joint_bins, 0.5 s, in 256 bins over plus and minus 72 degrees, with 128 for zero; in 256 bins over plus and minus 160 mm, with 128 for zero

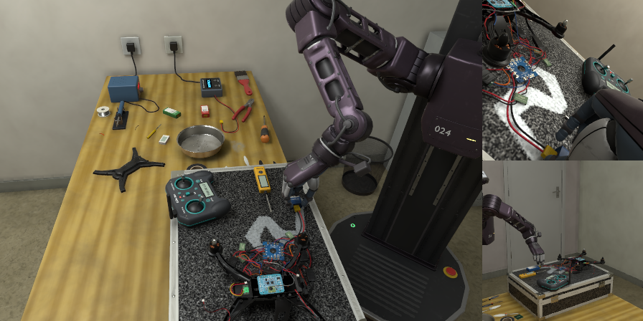R joints -48 140 33 124 67 -68 126, 474 -226 804, 1 4 -100, 72 -69 -2, 9, tips 12 24 104, 13 55 106, 5 37 63, -8 34 55, -18 33 51. Torso joints 478. Camera 988 -28 1345, -65 -44 -62, -58 81 3

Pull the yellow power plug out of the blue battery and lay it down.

125 127 126 130 123 128 131 28 128 128 128 128 128 128 128 128 128 128 128 128 128 128 128 128
